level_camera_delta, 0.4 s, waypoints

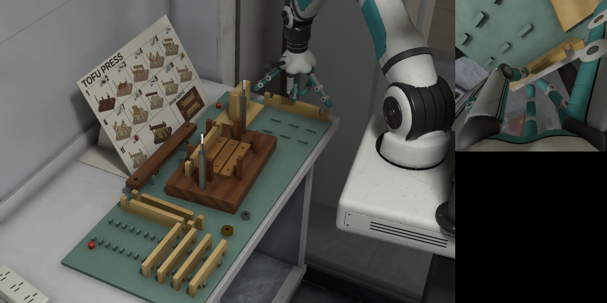R 205 1119 1728, 5 100 -2, 46 0 89, 22, tips 0 -19 147, 113 -37 129, 11 15 147, -12 15 146, -113 -37 129. Base. Camera 1960, 0 61 79, 100 0 0

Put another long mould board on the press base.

R501524499500500500499i499500500m499500499r500500500l500500500 B500500500
